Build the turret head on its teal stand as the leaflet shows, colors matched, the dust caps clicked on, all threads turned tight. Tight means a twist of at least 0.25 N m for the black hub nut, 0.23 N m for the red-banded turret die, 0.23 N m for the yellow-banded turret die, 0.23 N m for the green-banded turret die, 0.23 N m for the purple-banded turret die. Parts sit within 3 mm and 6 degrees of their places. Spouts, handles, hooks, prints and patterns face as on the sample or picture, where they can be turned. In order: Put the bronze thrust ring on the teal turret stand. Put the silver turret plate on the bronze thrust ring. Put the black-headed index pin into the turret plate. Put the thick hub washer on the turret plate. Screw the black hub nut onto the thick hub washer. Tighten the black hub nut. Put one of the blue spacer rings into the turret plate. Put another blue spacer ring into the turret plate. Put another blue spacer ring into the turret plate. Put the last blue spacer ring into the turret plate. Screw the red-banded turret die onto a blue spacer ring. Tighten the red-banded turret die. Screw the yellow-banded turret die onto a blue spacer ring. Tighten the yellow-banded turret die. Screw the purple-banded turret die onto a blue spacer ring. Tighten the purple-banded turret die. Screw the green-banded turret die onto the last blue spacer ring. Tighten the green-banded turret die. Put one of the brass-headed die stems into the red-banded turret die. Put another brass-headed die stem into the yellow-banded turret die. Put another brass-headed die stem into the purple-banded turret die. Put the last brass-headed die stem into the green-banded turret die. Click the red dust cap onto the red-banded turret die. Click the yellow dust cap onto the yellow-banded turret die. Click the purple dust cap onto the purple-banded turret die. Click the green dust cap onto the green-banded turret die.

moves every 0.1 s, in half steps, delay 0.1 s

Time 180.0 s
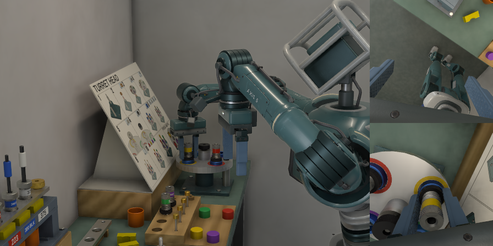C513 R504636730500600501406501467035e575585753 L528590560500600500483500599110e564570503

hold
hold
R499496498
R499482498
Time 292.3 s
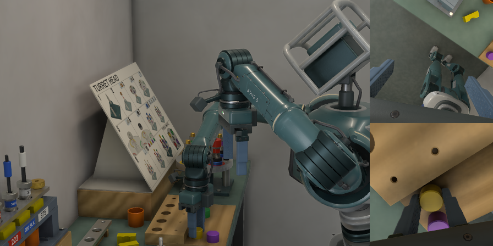C513 R509661632501600499551500586033e534586700 L528590560500600500483500599110e564570504

hold
R500490500
R500474500
R499450510
R499430526e515456526
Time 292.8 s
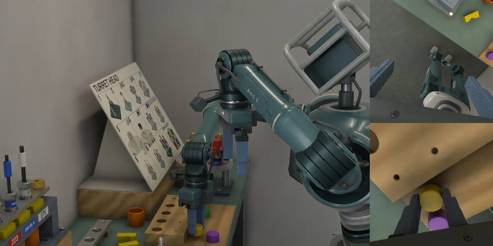C513 R509657632501600499551500586033e534585700 L528590560500600500483500599110e564570504

R497426552
R497438577
R496450594
R494454600
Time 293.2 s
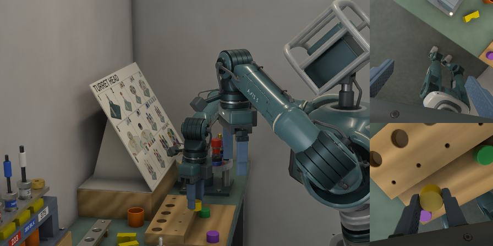C513 R508643645500600499551501586033e539577710 L528590560500600500483500599110e564570504

R494454600
R494452600
R496452599502502499500
R495454601e550484557
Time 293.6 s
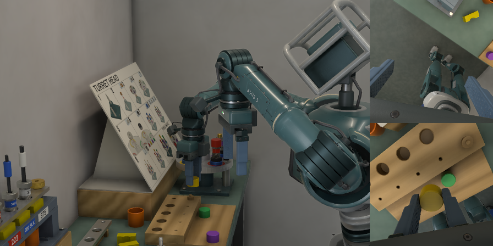C513 R507633666500600499551501586033e548574726 L528590560500600500483500599110e564570504

R494454600
R494452600
R494452600
R495452601
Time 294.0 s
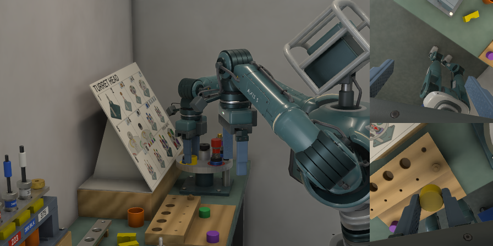C513 R506623687501600499552501585033e559572738 L528590560500600500483500599110e564570503

R494454600
R493454598e539490524
R493454598
R496452599
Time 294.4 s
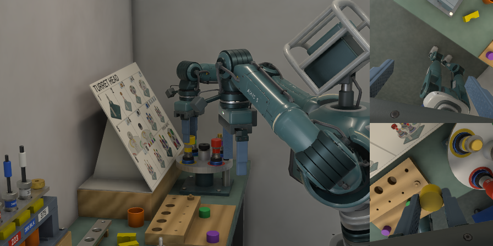C513 R505613708501600499552501586033e568572745 L528590560500600500483500599110e564570503

R497462596
R495476590503500501490
R496498566
R497520536
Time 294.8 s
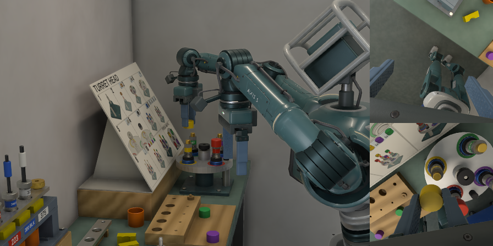C513 R504607727500600499552501586032e573571748 L528590560500600500483500599110e564570504

R499528510
hold
R500504500
hold
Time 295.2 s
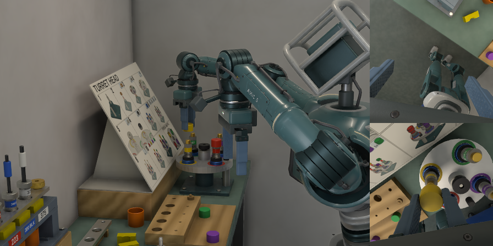C513 R504611730500600500552500586032e574574749 L528590560500600500483500599110e564570504

hold
R499514498
R499530498
R500542500
R500544500
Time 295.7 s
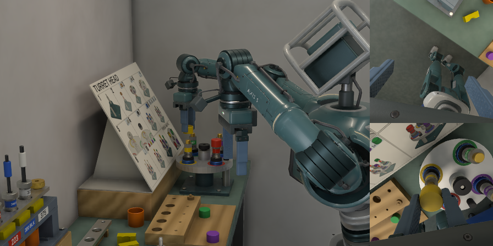C513 R504614730500600500552500586032e574575750 L528590560500600500483500599110e564570504

R500538500
R500528500
R500520500
R500520500e503498501
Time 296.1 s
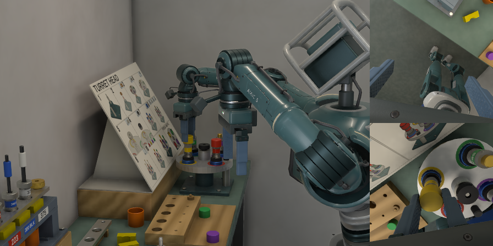C513 R504621730500600500552500585032e575578751 L528590560500600500483500599110e564570504

R500520500e503498501
R500520500e501506502
R500522500
hold
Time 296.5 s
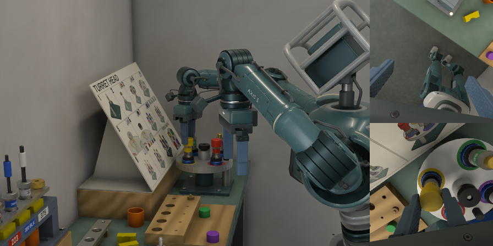C513 R504623730500600500552500585032e575578751 L529590560500600500483500599110e564570504

hold
R502516499
R502512499
R502506499
R502502499
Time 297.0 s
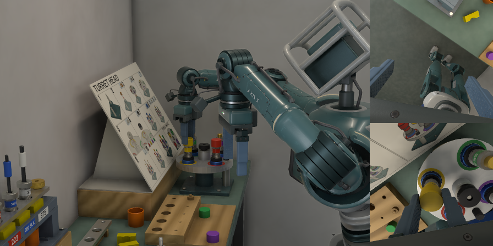C513 R504623730500600500552500585032e575578751 L528590560500600500483500599110e564570504

R502500499
hold
hold
hold
hold
R502498499
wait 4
R502496499
hold
hold
R502500499
hold
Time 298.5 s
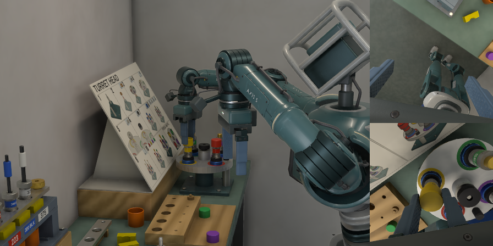C513 R504623730500600500552500586032e575578751 L528590560500600500483500599110e564570504

hold
hold
R500500500
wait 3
R500500500500500500510
R500500500500500500509
hold
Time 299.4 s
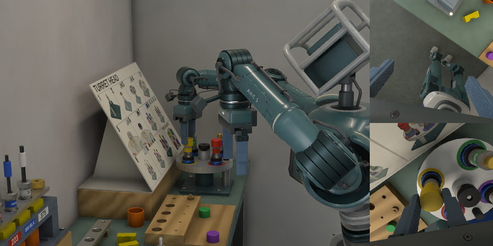C513 R504623730500600500552500586038e575578751 L528590560500600500483500599110e564570504

hold
R500496500
R502478499
R501460490
R506458462
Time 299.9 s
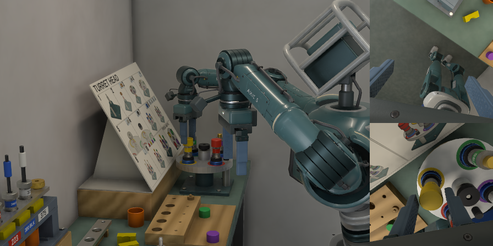C513 R504621730501600500552500586041e575577751 L528590560500600500483500599110e564570504

R512468431
R514492407
R516514397
R516528393497500499500e472490479
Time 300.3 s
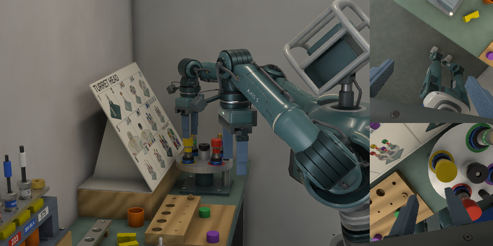C513 R506615717500600500552500586041e572574749 L528590560500600500483500599110e564570504

R516532394
R516532394
R516534394
R515532395
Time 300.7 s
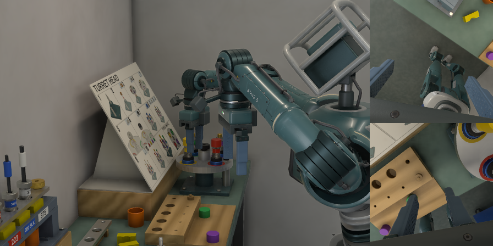C513 R509621695501600500552500585041e566573744 L528590560500600500483500599110e564570504

R517532396e454492455
R516532394e452490447
R517532396
R516534394
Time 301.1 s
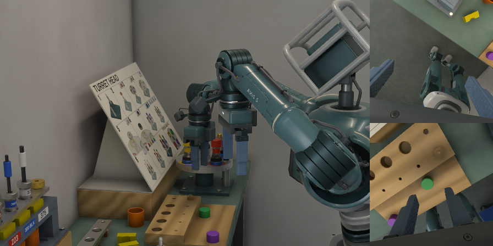C513 R513628673500600500552500585041e556571734 L528590560500600500483500599110e564570504

R516534394
R515532395
R516532397e457502419
R516532394e461502414
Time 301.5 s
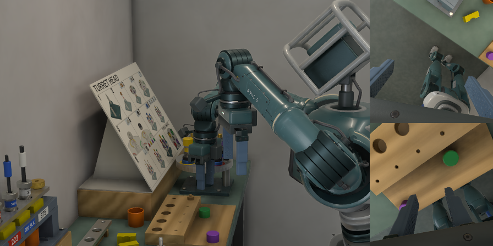C513 R516635651501600500552500585041e545572720 L528590560500600500483500599110e564570504

R515534400e465508414
R514542414
R509548435
R507546464
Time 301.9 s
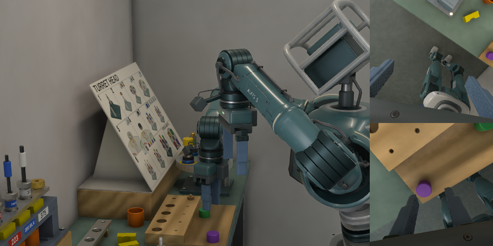C513 R519642630501600500552500585041e537574702 L528590560500600500483500599110e564570504

R503538485
R499522498
hold
hold
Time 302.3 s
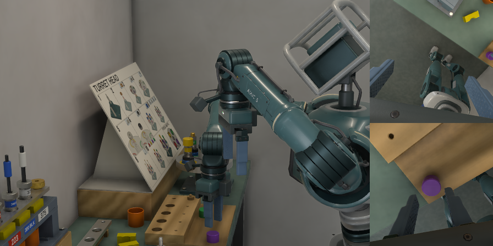C513 R520650625501600500552500585041e535578697 L528590560500600500483500599110e564570504

hold
R501514502
R501528502
R500536500
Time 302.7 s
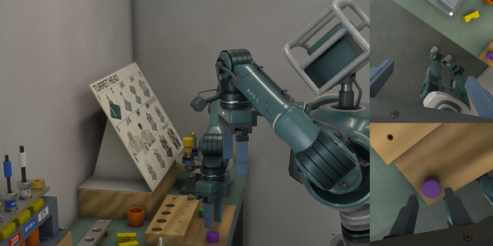C513 R520652626501600499552500585041e535579697 L528590560500600500483500599110e564570504

R500536500
R500534500
R500526500500498500500
R498516501
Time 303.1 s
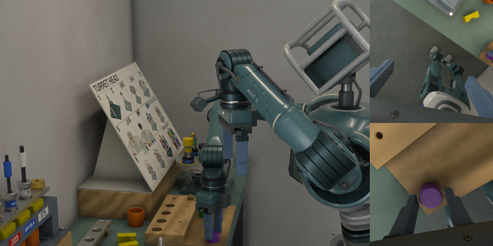C513 R520659626501600499552500585041e534583696 L528590560500600500483500599110e564570504

R500506500
hold
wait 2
R500500500500500500483
hold
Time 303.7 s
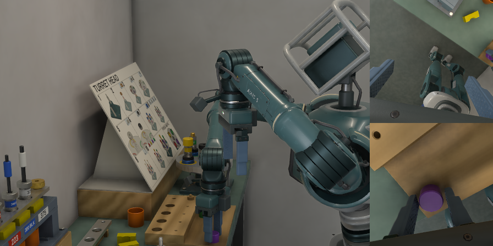C513 R520661626501600499551500586041e534584696 L528590560500600500483500599110e564570504

hold
hold
R501498502
R500482504
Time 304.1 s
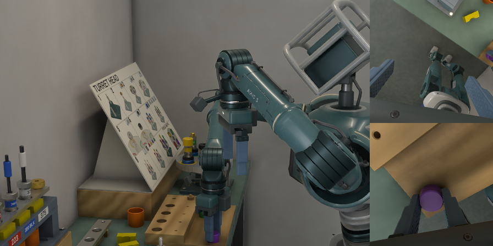C513 R520661626501600499551500586033e534584696 L528590560500600500483500599110e564570504

R500466512
R503454537
R505448566
R509448586e534464584
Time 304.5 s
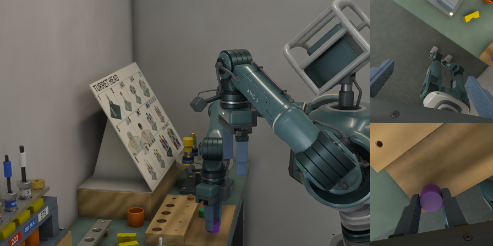C513 R520653631500600499551500586033e535580700 L528590560500600500483500599110e564570504

R510450595e543464588
R509452598
R508452596
R509452598
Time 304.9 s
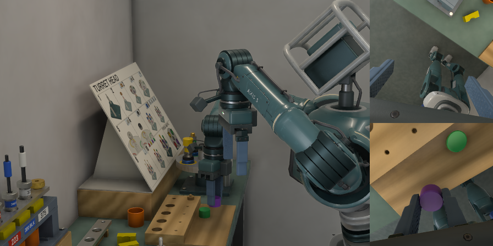C513 R522643651500600499551501586033e544574718 L528590560500600500483500599110e564570504

R509452598
R509452598
R508452596
R506452597e573494560
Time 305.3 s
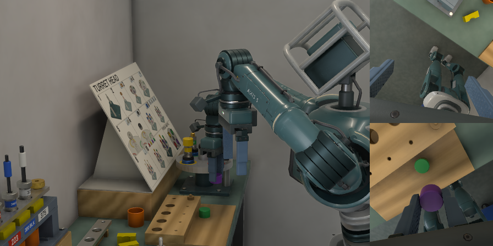C513 R524633671500600499551501586033e557572736 L528590560500600500483500599110e564570504

R508452596
R509452598
R509452598502502499500
R506454597
